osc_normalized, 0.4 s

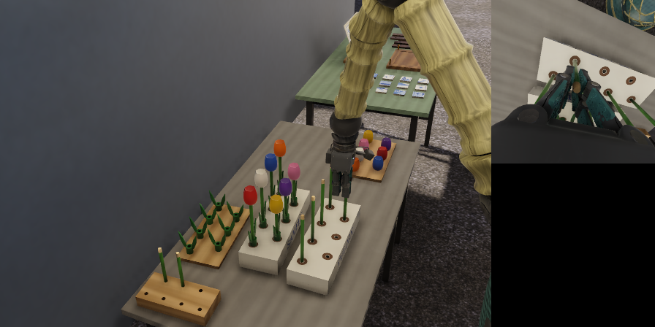R 344 -641 170, 0 0 -100, 41 91 0, 8. Base. Camera 619 574 1043, 1 -85 -53, -100 3 -5

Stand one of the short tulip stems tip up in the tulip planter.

[0.000, -0.001, -0.059, 0.000, 0.000, 0.000, 1.00, 0.000, 0.000, 0.000]
